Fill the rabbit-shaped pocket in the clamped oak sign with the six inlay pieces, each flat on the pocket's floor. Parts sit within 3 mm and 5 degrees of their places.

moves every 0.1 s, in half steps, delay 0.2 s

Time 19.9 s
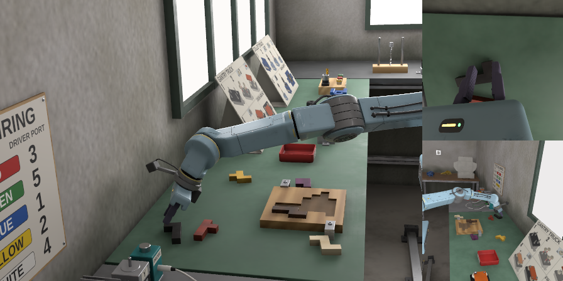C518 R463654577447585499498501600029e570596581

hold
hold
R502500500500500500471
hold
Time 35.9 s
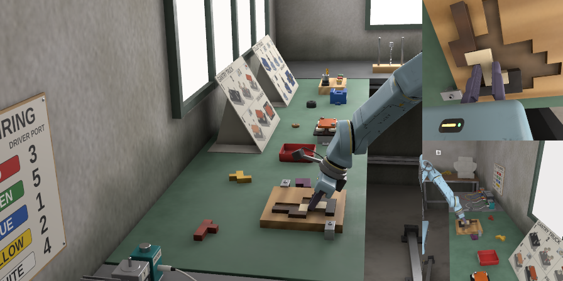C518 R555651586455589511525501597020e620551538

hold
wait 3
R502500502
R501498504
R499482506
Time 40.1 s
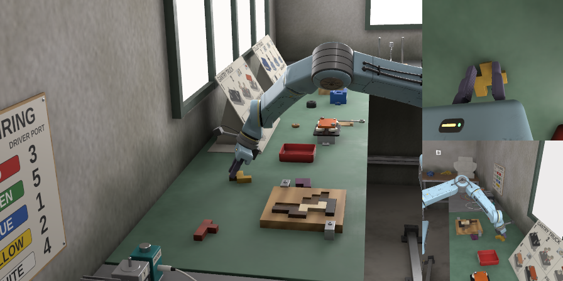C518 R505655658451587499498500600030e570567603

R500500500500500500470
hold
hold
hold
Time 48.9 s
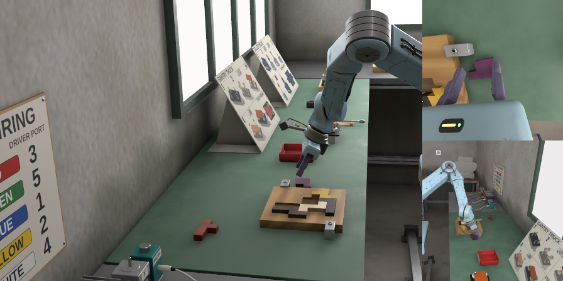C518 R553649643456590505513501599051e585548581

R500534500500500500500
R500522500
R500510500
hold
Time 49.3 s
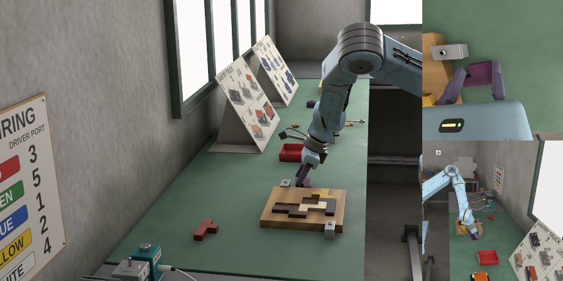C518 R553655643456590505513500599051e581554581

hold
R500498500500500500460
R500498500500500500460
R500500500500500500460
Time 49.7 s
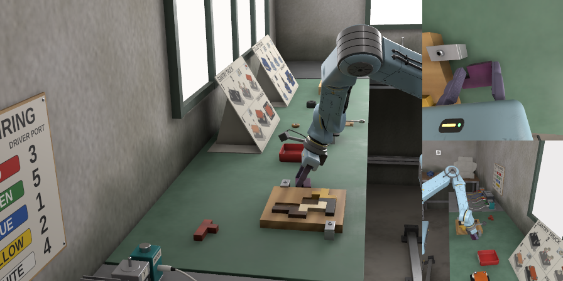C518 R553656643456590505513500599050e581555581

R500500500500500500460
R500500500500500500490
R500500500500500500490
R500500500500500500490
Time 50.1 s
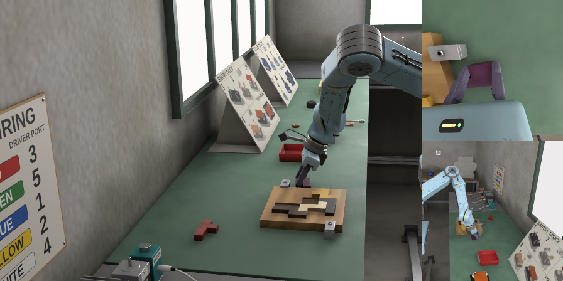C518 R553656643456590505513501599042e581554581

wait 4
R500492500
R500480500
R501460494
R501444484500502500500
R501448457500504500500
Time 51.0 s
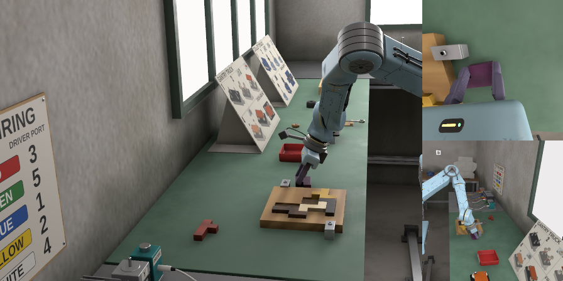C518 R553653642456590505513501599042e584550581

R498464430500506500500
R498482410500508500500
R500494402500508500500e561496413
R499500398502508500500e563502415
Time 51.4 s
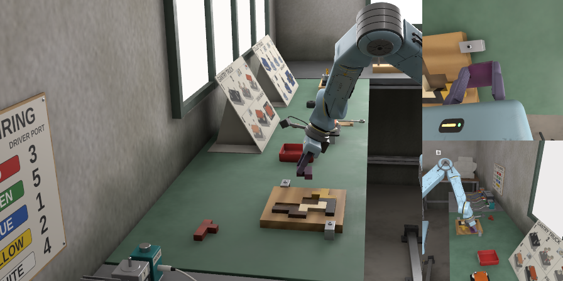C518 R553643631456590506516501599042e596541570

R498500400502508500500e562498429
R499502418500506500500e550498447
R499506438500506500500
R499514465
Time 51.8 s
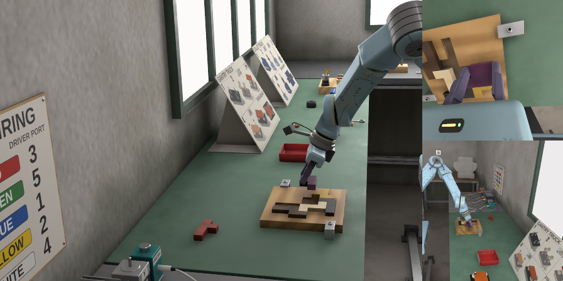C518 R554643610457590509522500598042e608541555

R500518488
R500514500
hold
hold
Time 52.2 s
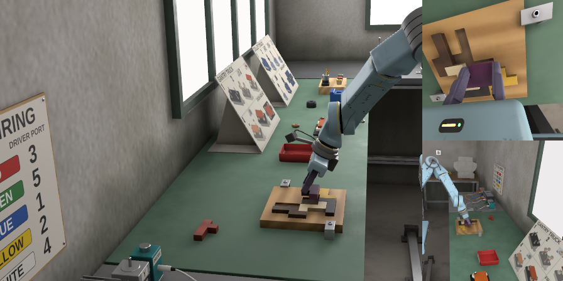C518 R553646604457590511524500597042e610544551

hold
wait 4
R500504500
R500506498
R498506498
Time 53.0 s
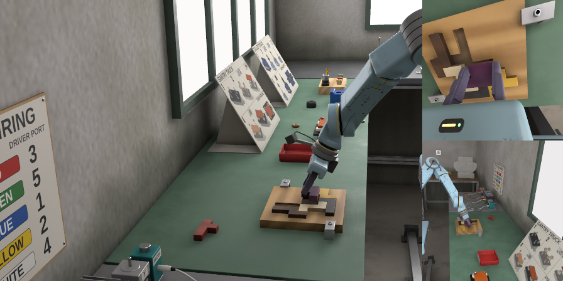C518 R553646604457590510524500597042e609544551

R498506500
R500508500
R500508500
R500506500
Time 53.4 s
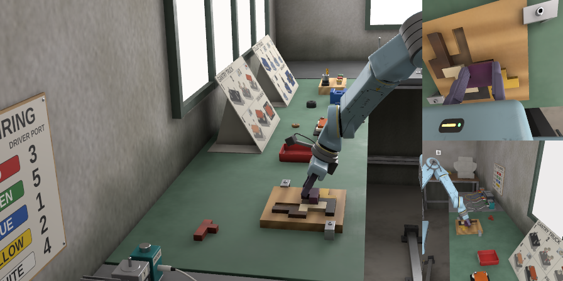C518 R553648603457590510524500597042e609546550

R500506500
R500506498
R502508498
R500510500
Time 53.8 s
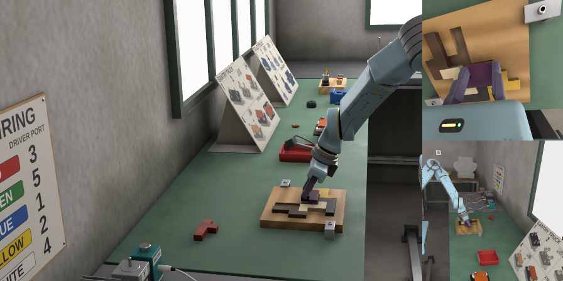C518 R553649603457590511524500597042e608547549

R500510500
R500506500
R500506502
R500506502
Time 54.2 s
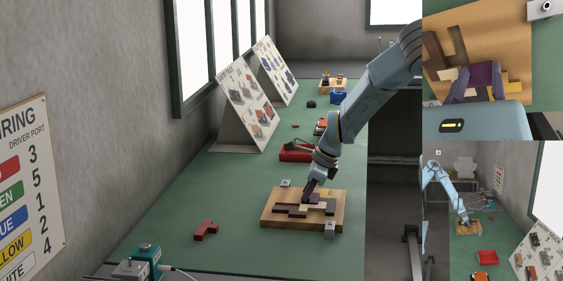C518 R553651603457590510524500597042e607549548

hold
R502502502500500500500
hold
hold
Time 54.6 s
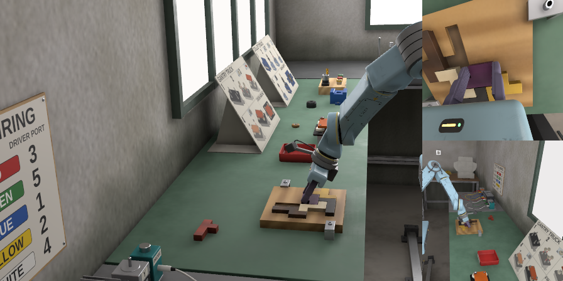C518 R553652603457590510524501597042e607550548

R500500500500500500500
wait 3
R500500500500500500510
R500500500500500500507
hold
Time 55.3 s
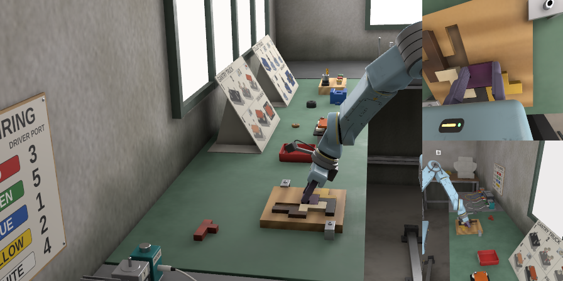C518 R553652603457590510524501597043e607550548

hold
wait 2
R502500502
R501496504
R497478504500498500500
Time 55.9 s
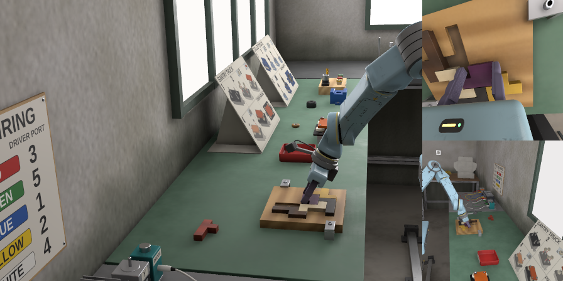C518 R553652603457590510524501597049e607550548

R489462496500492500500
R461462482502476502500
R431472467502460502480
R411486457500448502500
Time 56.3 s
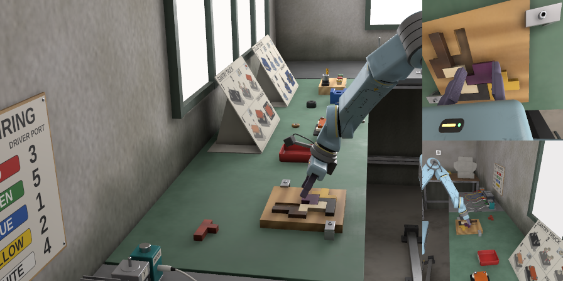C518 R550645602455589506515501599049e608544552

R402494451499442504500
R398500448499438504500
R396500448499438504500
R398500450497438505500e442534543
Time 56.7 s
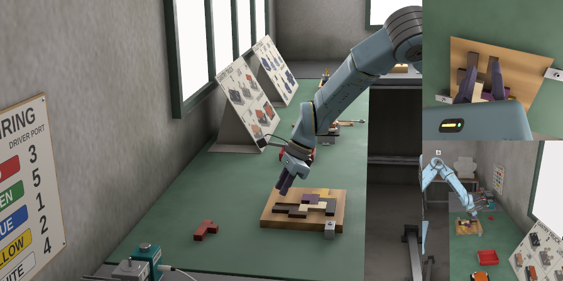C518 R529644592455588487473500596029e600545560

R400500449495438505500e442540545
R404500449495440503500e441546549
R408500452497442504500e441554549
R419502459497448504500
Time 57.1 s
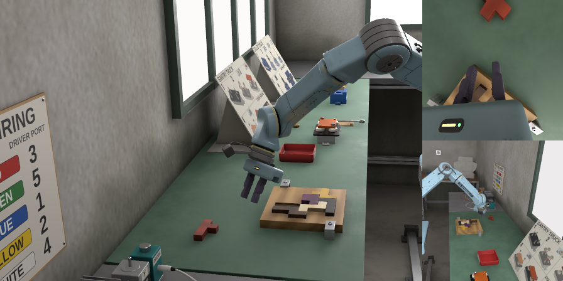C518 R508643580463586466433500575029e587553570

R430502463496456501500
R437500469496460501500
R445502472498464502500
R452504476498470502500
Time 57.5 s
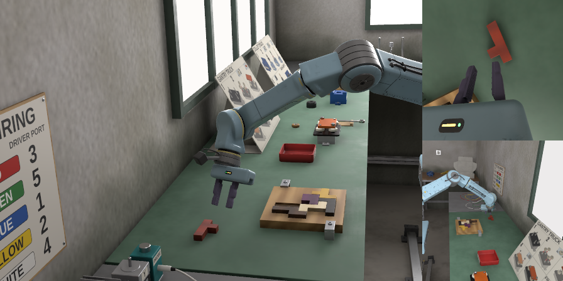C518 R492643572475585454412500547029e576566580

R460506477498474502500
R472514486498482502500
R487520493498492500500
R496514497
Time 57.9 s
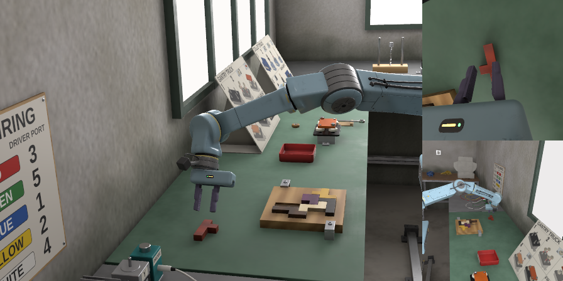C518 R483645568484585449404500529029e569580589

hold
R500502500
hold
hold
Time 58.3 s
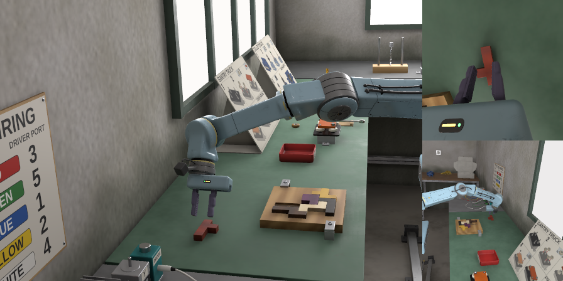C518 R483647567485584448404500528029e569583590

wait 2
R498506491
R497514485
R498530489
R499538496
R500534500
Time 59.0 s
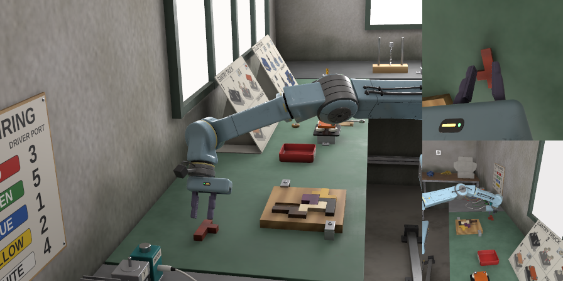C518 R482650565485584449404500528029e568586589

R500520500
hold
hold
R500500500500500500471
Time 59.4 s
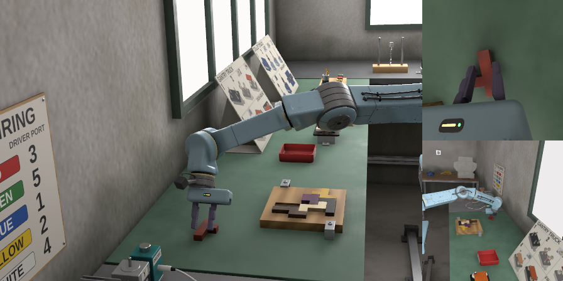C518 R482655565485584449404500528029e568589590

hold
hold
hold
hold
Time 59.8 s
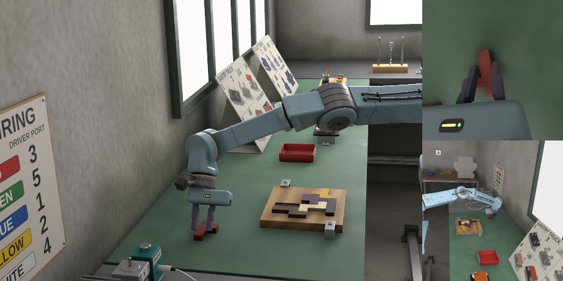C518 R482655565485584449404500528021e568589590

hold
hold
hold
R500490500
R502478500
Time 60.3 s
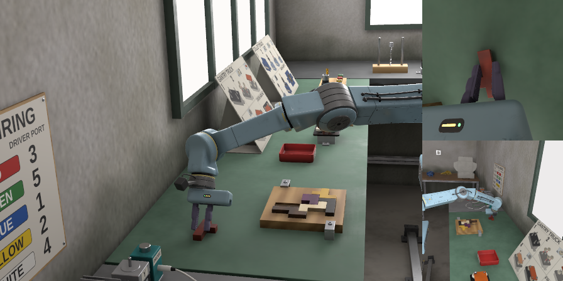C518 R482655565485584449404500528020e568589590

R507456504500506500500
R515442507500512500500
R526452514500522500500e529420461
R537476520500530500500e537424450
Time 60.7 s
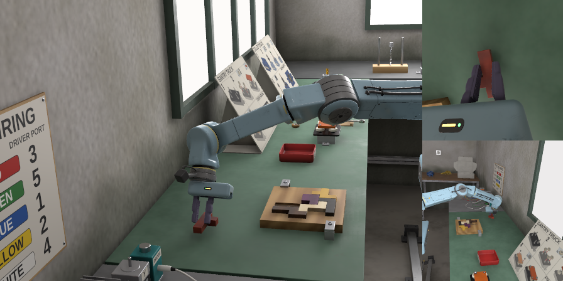C518 R484646566483584449405500533020e570579587

R543488521502532500500e538430455
R546488524502536500500e541432460
R555494530500544500500e546434456
R564498534500552500500
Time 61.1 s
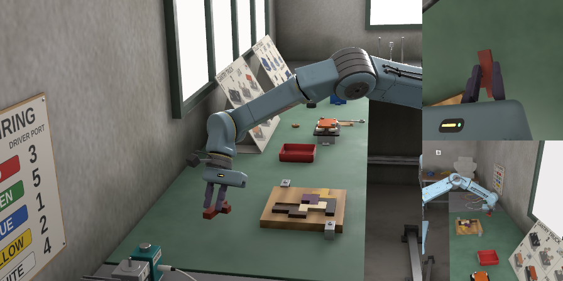C518 R492643571471584455416500554020e578564577

R576500538500558498500
R585502544500564498500
R592500548500570498500e568458440
R598500549502574498500e569470435
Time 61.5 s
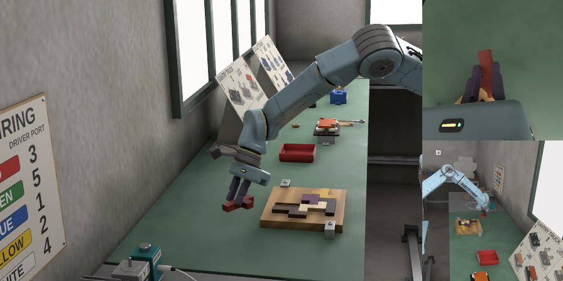C518 R508642579455584471447501585020e590551567

R596500551502574500500e566478438
R596500551502574500500e563486444
R585504544500564500500
R568506535500552500500
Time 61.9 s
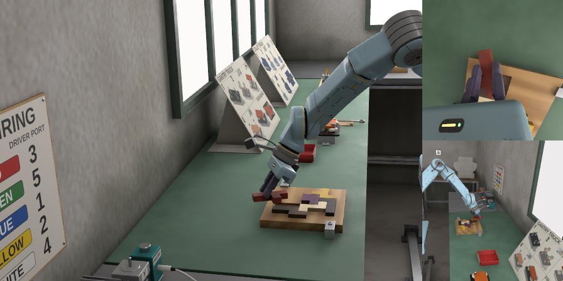C518 R529642590447585499499501600020e605545554

R544512523502534498500
R520518510502514498500
R504518501500504500500
hold
